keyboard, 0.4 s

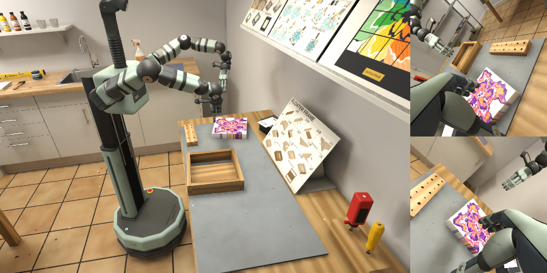R 13 597 1162, 0 100 0, 12 0 99, 81, tips 13 -11 103, 17 89 104, 3 89 106, -10 90 102. L 71 597 1538, -1 100 -1, 22 1 97, 81, tips 13 11 103, 18 -87 105, 3 -90 105, -11 -90 102. Base. Camera 816, -3 53 85, 100 7 0

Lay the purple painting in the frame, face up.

R> f41 L> f41
